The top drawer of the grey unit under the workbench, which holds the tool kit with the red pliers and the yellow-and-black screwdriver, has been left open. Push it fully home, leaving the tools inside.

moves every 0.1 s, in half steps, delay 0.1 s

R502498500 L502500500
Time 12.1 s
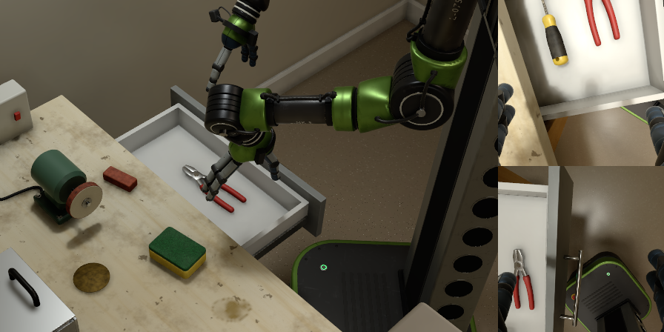C546 R501805620486599498559510580126t500425646i512574647m488574647e597719614 L508805534487599505590510541126t500575645i512426647m488426647e579720507

L507502513500496502500
R502494500 L517506535501492506500
R502490500 L532510563501488510500
R502486500 L542514589503482512500
R502484500 L548516606503478514500
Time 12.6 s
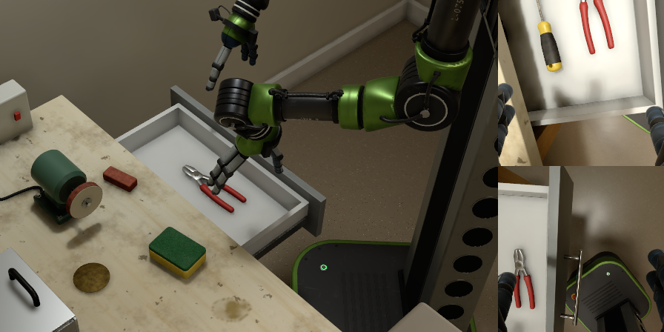C546 R501803621486599498559510580126t500425646i512574647m488574647e597719614 L512807544482598504587514548126t500575645i512426647m488426647e584720506

R502482500 L550518614505478516500
R502482500 L552520614505478516500
R502484500 L552522614505478516500
R502484498 L550524612505478514500
R500482498 L550526614505480514500
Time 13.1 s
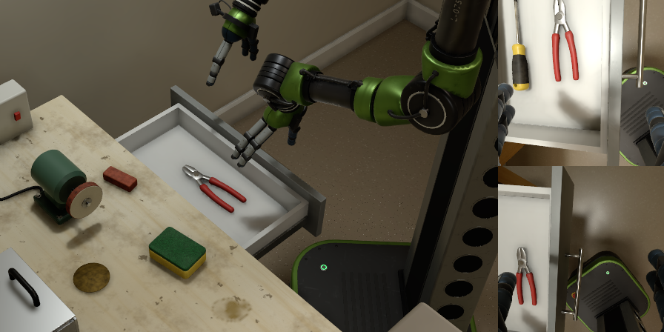C546 R501800621486599498559510580126t500425646i512574647m488574647e598719614 L522811567471596501576522561126t500575645i512426647m488426647e586720504

R502482500 L550530612505478516500
R500482500 L550534612505478516500
R502484500 L548540610505476516500
R502484500 L548546608505476516500
R502484500 L545552598505476516500
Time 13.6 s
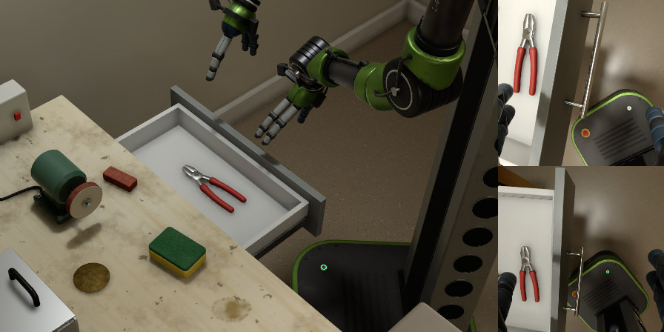C546 R501797620486599498559510580126t500425646i512574647m488574647e599719613 L532819592460591497560529574126t500575645i512426647m488426647e580720513

R502484500 L540554587505478516500
R502488500 L530548568505482514500
R502490498 L522540548505486510500
R502494498 L516526527505492506500
hold
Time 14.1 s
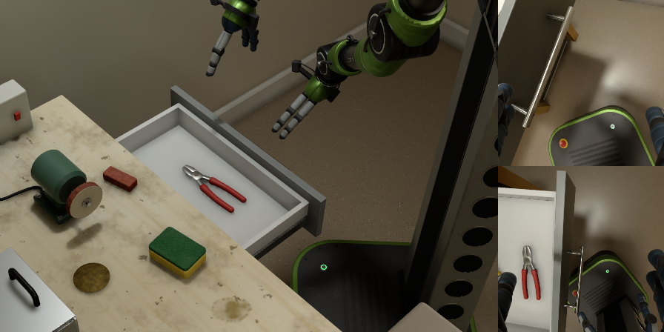C546 R501794621486599498559510580126t500425646i512574647m488574647e600719613 L539830608451587492545533583126t500575645i512426647m488426647e574714539

hold
L502500496500500500500
hold
hold
hold
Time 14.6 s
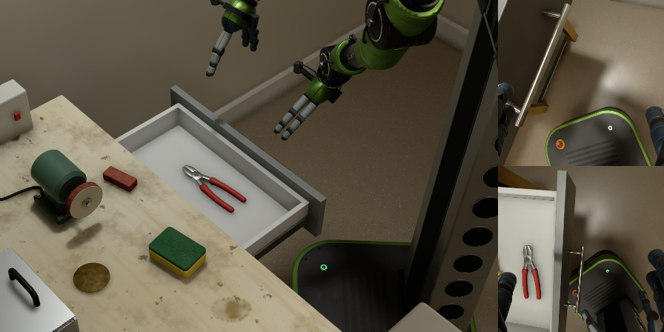C546 R501794621486599498559510580126t500425646i512574647m488574647e600719613 L540831609450587493544532584126t500575645i512426647m488426647e574711544

hold
R502498498 L502498500
hold
R504496496 L502496498
hold
L502498498
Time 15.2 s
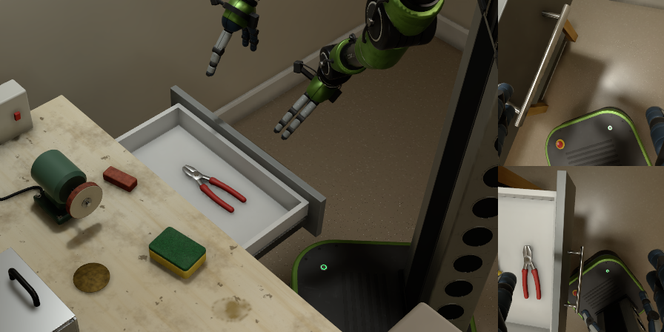C546 R501794621486599498559510580126t500425646i512574647m488574647e600719613 L540831609450587493544532584126t500575645i512426647m488426647e574711544

hold
hold
R502500500 L502502498
R502510500e500510500 L502510498e500510502
R502524498e500526500 L502524498e500526500
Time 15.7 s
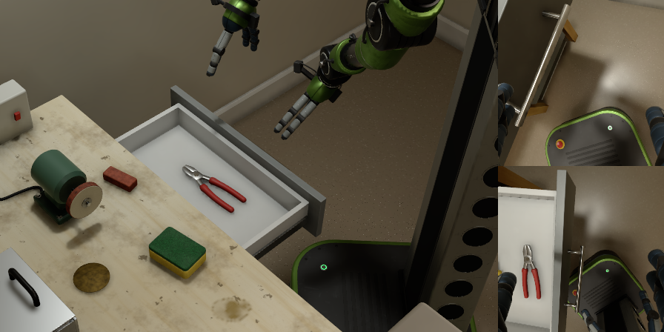C546 R502794621486599498559510580126t500425646i512574647m488574647e600719613 L540831609450587493544532584126t500575645i512426647m488426647e574711544

R502542498e500540500 L502542500e499538506
R500554498e498548500 L500556500e493534529
R500560498e498550500 L500560500e490530541
R500556498e498550500 L500556500e493534529
R502550498e500550500 L502550500e499546506
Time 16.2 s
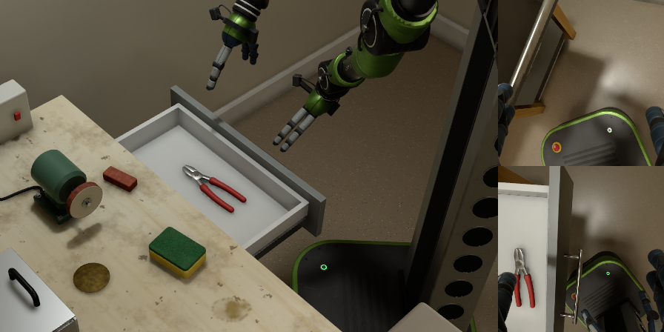C546 R502805620486599498559510580126t500425646i512574647m488574647e600727613 L540842609450586493544532584126t500575645i512426647m488426647e573718549

R502546498e502550500 L502548498e502552496
R504544498e502550500 L502546498e501554492
R502538498e502548500 L502540498e507566469
R502524500e504540500 L502524500e510560459
L502510498
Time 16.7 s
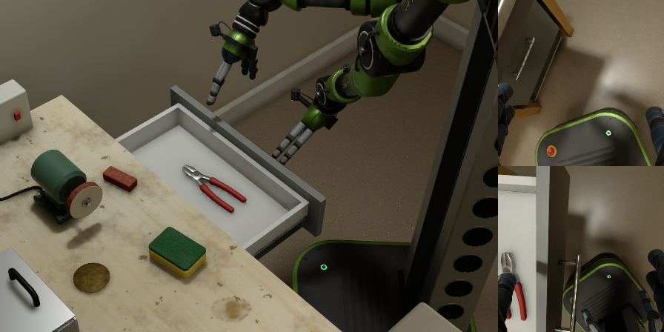C546 R502815620486599498559510580126t500425646i512574647m488574647e600739613 L540853609450587493544532584126t500575645i512426647m488426647e573729548

hold
R502500498
hold
hold
L500500496
L493504489
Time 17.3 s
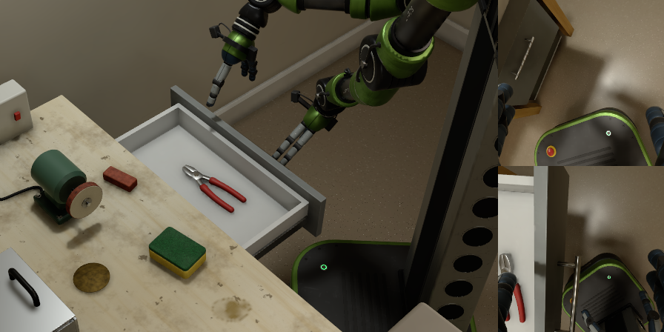C546 R502816621486599498559510580126t500425646i512574647m488574647e600741613 L540853609450587493544532584126t500575645i512426647m488426647e574734544

L484506481
L476508474
L467508467
L456506456500498502500
L447502448500498504500
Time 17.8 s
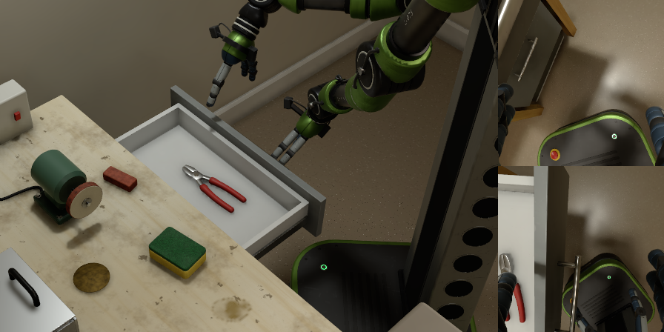C546 R502816621486599498559510580126t500425646i512574647m488574647e600741613 L535855604451587493544532584126t500575645i512430648m488426647e572735541

L434502434500500504500i500493497
L423502425500500504500i500490496
L417502419501500506500i500488495
L417502419499500506500i500487495
L417500419499500506500i500486494
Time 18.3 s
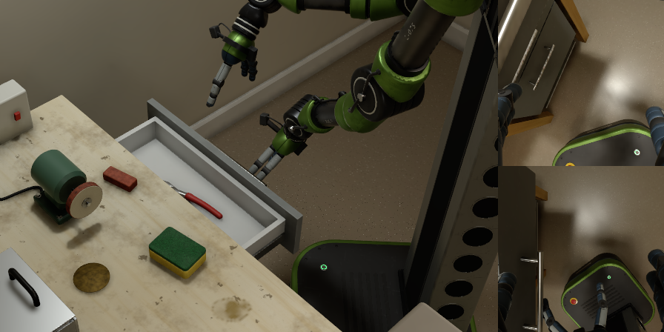C546 R502816620486599498559510580126t500425646i512574647m488574647e600741613 L519856590448585492542534584126t500575645i512433649m488426647e570738530

L419500419499500506500i500485494
L417500419499500508500i500485493
L417500419i500485493
L417498419499500508500i500485493
L419498421i500484493
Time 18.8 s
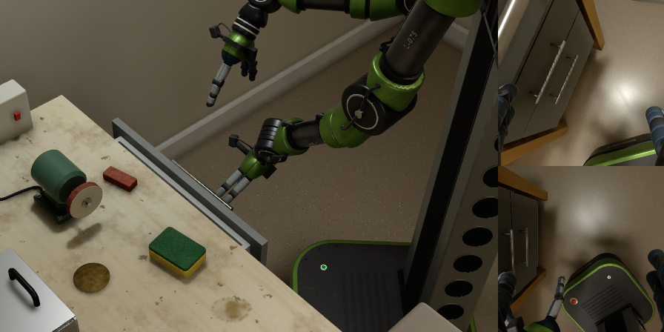C546 R502816621486599498559510580126t500425646i512574647m488574647e600741613 L500857572445583492542536584126t500575645i512430648m488426647e566739523

L423498427499498508500i500484492
L432498434i500485492
L443498445499498506500
L454496456
L465496469498500504500
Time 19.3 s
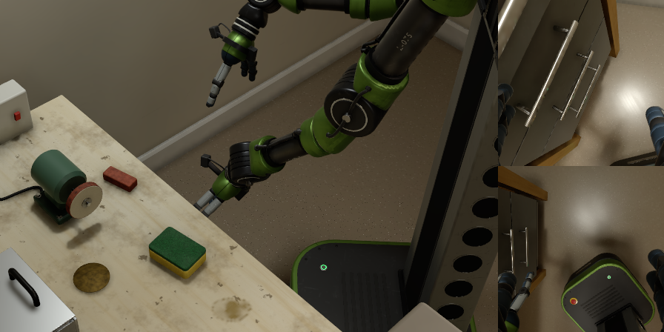C546 R501816620486599498559510580126t500425646i512574647m488574647e600741613 L485857557442581492540537584126t500575645i512425646m488426647e558738521

L476496478
L485496487
Li500497499
L498498496498498502500i500498499
Li500499500
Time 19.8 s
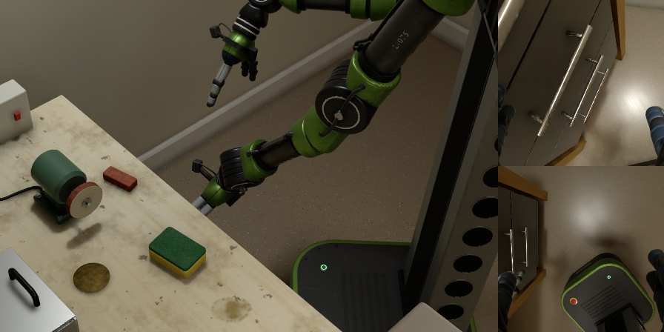C546 R502816621486599498559510580126t500425646i512574647m488574647e600741613 L481857554441580491540538583126t500575645i512420644m488426647e553736521

L500498498500500500500i500499500
L500498498i500499500
Li500501500
L504498504i500501500
L528496526i500501500
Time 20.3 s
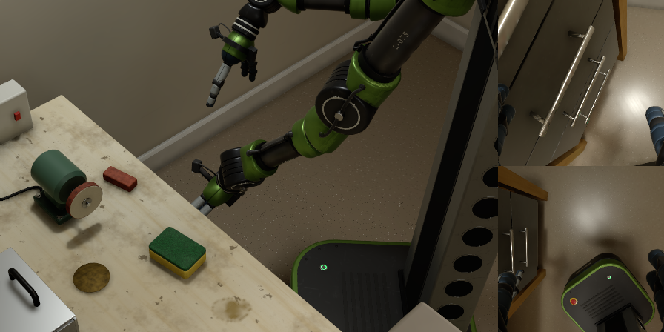C546 R501816620486599498559510580126t500425646i512574647m488574647e600741613 L480857553440580491539539584126t500575645i512423646m488426647e553736521

L557494551i500501500
L581486571i500502501
L587476581i500502501
L583470575i500502501
L568468560
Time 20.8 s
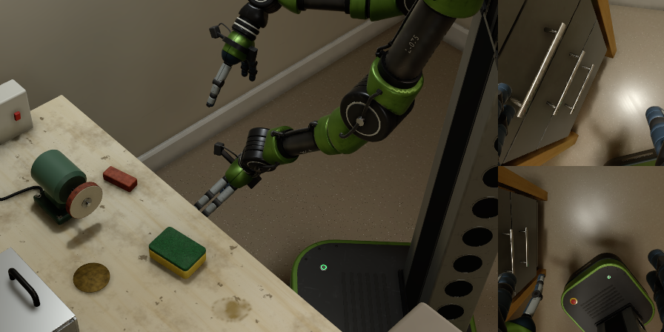C546 R502816621486599498559510580126t500425646i512574647m488574647e600741613 L494854567441580491539539583126t500575645i512425646m488426647e565740520

L541478536
hold
L504496504
hold
hold
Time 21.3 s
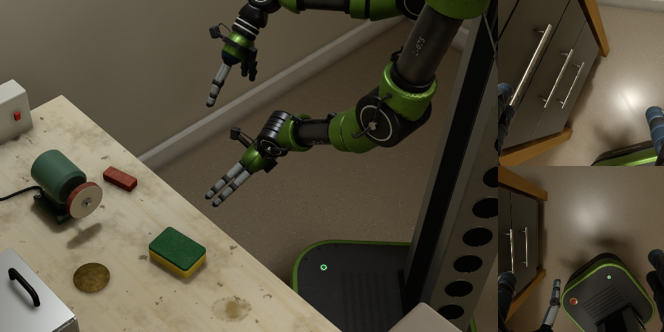C546 R501816620486599498559510580126t500425646i512574647m488574647e600741613 L501850573441580491539539583126t500575645i512426646m488426647e572741518

hold
hold
hold
hold
hold
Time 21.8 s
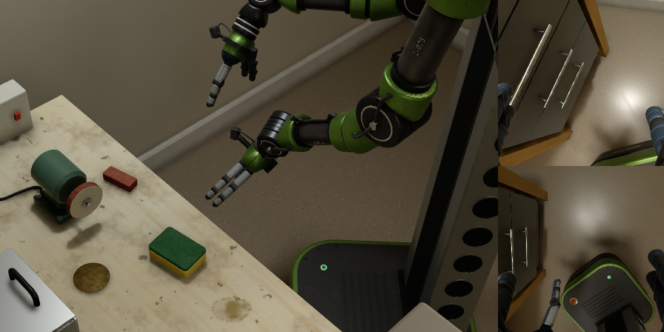C546 R502816620486599498559510580126t500425646i512574647m488574647e600741613 L501850573441580491539539583126t500575645i512426646m488426647e572741518

hold
hold
hold
hold
hold
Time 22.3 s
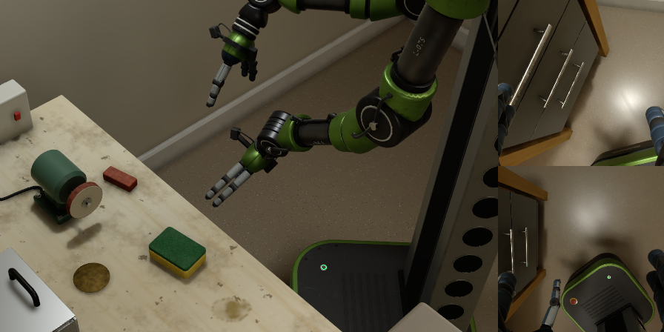C546 R502816620486599498559510580126t500425646i512574647m488574647e600741613 L501850573441580491539539583126t500575645i512426646m488426647e572741518

done
